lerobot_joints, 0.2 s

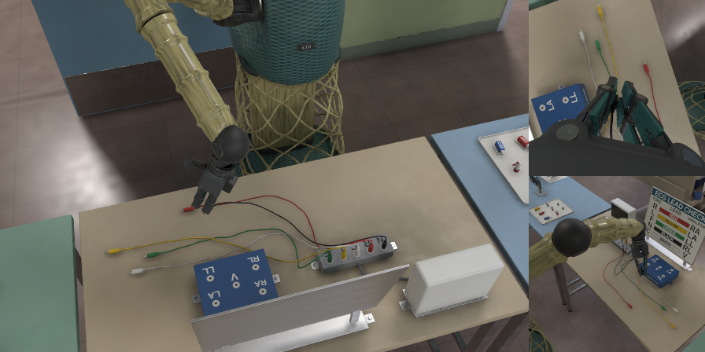R joints 141 32 20 96 -63 -72 -26, 758 -420 167, -8 -36 -93, -85 52 -13, 11. Torso joints 587. Camera 1608 -418 1275, -63 12 -77, 21 98 -3
{"j1.pos": 141.0, "j2.pos": 32.0, "j3.pos": 20.0, "j4.pos": 96.4, "j5.pos": -62.9, "j6.pos": -72.4, "j7.pos": -25.7, "grip.pos": 10, "t1.pos": 587.2}

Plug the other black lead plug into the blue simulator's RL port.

{"j1.pos": 139.8, "j2.pos": 36.5, "j3.pos": 24.1, "j4.pos": 93.4, "j5.pos": -58.2, "j6.pos": -67.6, "j7.pos": -24.7, "grip.pos": 0, "t1.pos": 587.1}
